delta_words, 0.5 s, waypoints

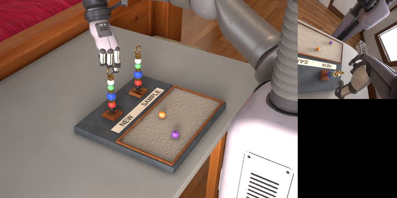R -94 533 925, -6 99 13, 39 14 -91, 33, tips 14 8 92, 13 71 92, 6 36 62, -8 34 55. Base. Camera 713, 0 57 82, 100 -1 0

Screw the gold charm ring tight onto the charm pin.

R right 24 up 67 near 32 ccw 35 close 1t500500500i500500500m500500500r500500500
